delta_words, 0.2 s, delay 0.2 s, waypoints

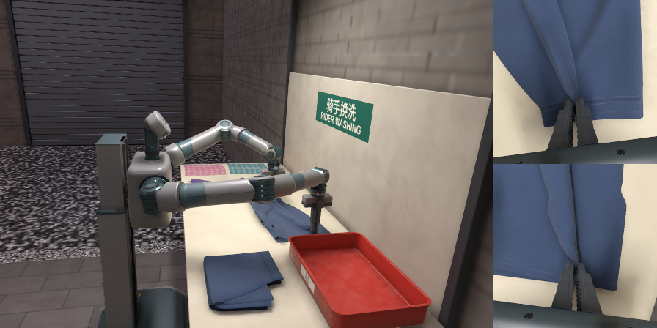R 343 739 1446, 0 100 0, 98 0 19, 7. L 170 739 1807, 0 100 0, -98 0 -19, 7. Base. Camera 775, 1 29 96, 100 -4 0

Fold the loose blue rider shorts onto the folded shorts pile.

R right 11 tipaway 0 open 1 L right 2 down 1 away 1 tipaway 0 open 1 B499500500
